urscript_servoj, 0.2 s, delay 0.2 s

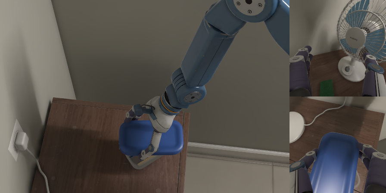R joints 124 30 112 -46 17 87, 559 -276 123, 49 27 -83, 39 -92 -7, 92, tips 0 -56 146, 12 53 147, -12 55 146. L joints 128 58 136 -54 58 53, 518 233 255, 89 -39 -24, -40 -92 -1, 126, tips 0 75 145, 12 -74 147, -12 -74 147. Torso joints 830. Camera 491 224 1304, 5 -47 -88, -99 -11 1
servoj([2.1621, 0.5162, 1.9561, -0.8027, 0.3032, 1.5205]) # right
rq_move(68) # right
set_thumb([0.000, -0.056, 0.146]) # right
set_index([0.012, 0.053, 0.147]) # right
set_middle([-0.012, 0.055, 0.146]) # right
servoj([2.2385, 1.0118, 2.3670, -0.9422, 1.0155, 0.9209]) # left
rq_move(0) # left
set_thumb([0.000, 0.075, 0.145]) # left
set_index([0.012, -0.074, 0.147]) # left
set_middle([-0.012, -0.074, 0.147]) # left
set_torso([0.830])

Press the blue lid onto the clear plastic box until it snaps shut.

servoj([2.1269, 0.5810, 1.8195, -1.8712, 0.3180, 2.2300]) # right
rq_move(99) # right
set_thumb([0.000, -0.030, 0.145]) # right
set_index([0.012, 0.029, 0.146]) # right
set_middle([-0.012, 0.029, 0.145]) # right
servoj([2.2384, 1.0111, 2.3672, -0.9409, 1.0158, 0.9207]) # left
